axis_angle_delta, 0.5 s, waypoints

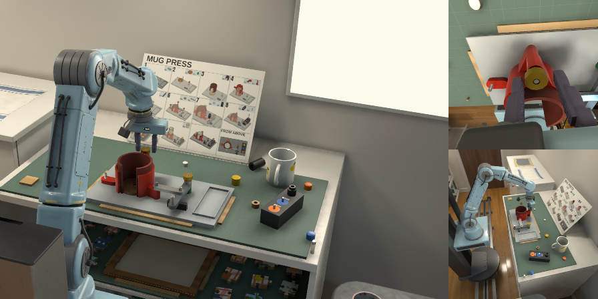R 568 26 979, 0 0 -100, 14 -99 0, 35. Base. Camera -823 -572 1762, 86 22 -46, 27 -96 5

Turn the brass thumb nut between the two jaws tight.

position: -0.9 -0.7 0.0; rotation: 0.00 0.00 1.00 40.6
